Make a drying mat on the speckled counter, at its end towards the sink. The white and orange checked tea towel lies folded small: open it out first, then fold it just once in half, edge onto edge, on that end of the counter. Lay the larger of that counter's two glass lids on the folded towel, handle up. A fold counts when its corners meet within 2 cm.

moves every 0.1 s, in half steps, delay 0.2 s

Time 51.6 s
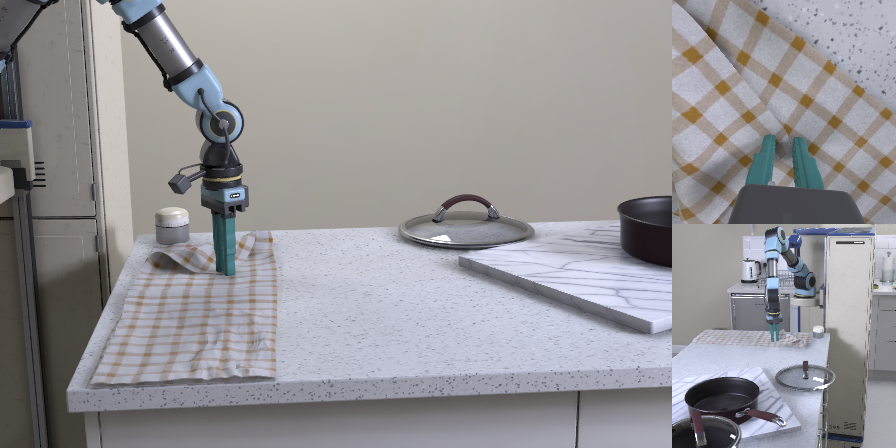C514 R451621645500600500557501418010e398486636

R493500507498500499495
R493500507
hold
hold
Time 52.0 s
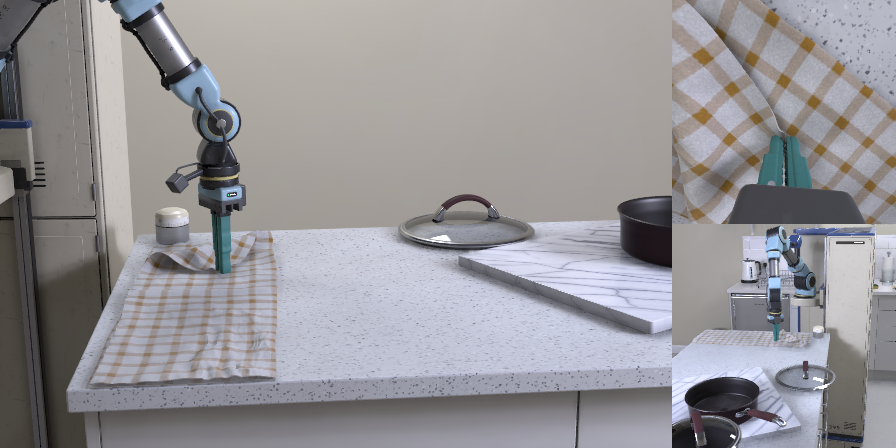C514 R450621647500600500557500418002e397485638

R499500502
hold
R499498502
R502490501500496500500
R507476505500490500500
R513452509500480500500
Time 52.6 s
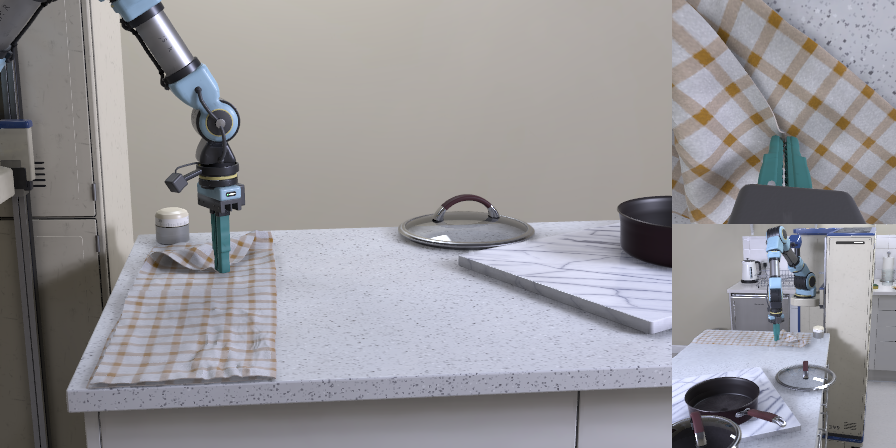C514 R450621647500600500557500418002e397485638

R520432514501472498500
R526422515501466498500
R527424517500466500500
R518450513500478500500
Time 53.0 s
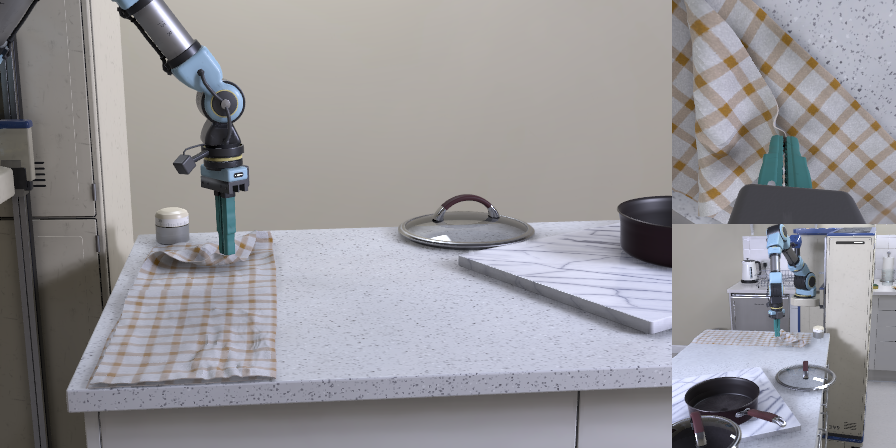C514 R453610650501600500570499429002e391480637

R507482505
hold
hold
hold
